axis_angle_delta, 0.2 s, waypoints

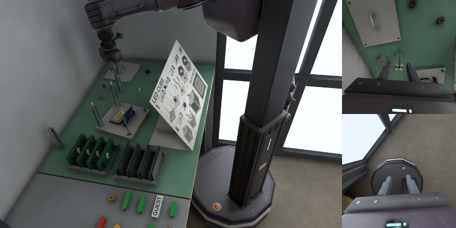R -40 -259 591, 0 0 -100, -100 0 0, 40. L 543 329 949, 0 0 -100, -95 -31 0, 42. Base. Camera -521 695 1724, 59 -37 -72, -59 -80 -8

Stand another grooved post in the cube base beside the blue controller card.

right position: 0.1 0.0 0.0
left position: 0.0 0.0 -2.6; rotation: 0.05 -0.30 0.95 0.6
